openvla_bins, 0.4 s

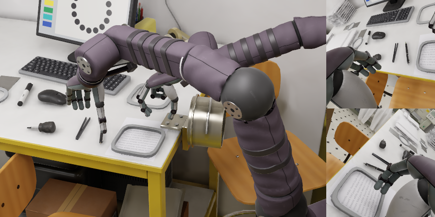R -11 14 1586, -4 84 54, -96 -19 22, 50, tips 15 9 140, 24 74 140, 6 75 141, -9 32 70, -22 32 62. L -176 20 1390, 2 85 53, 45 46 -76, 114, tips 15 24 137, 21 -109 141, 4 -109 141, -13 -110 136, -28 -111 118. Camera 965, -2 -85 -53

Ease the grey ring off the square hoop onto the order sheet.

139 105 110 128 128 128 112 128 128 128 128 128 128 128 128 128 128 128 128 128 128 128 128 128 128 128 128 128 255 128 128 128 128 128 128 128 128 128 128 128 128 128 128 128
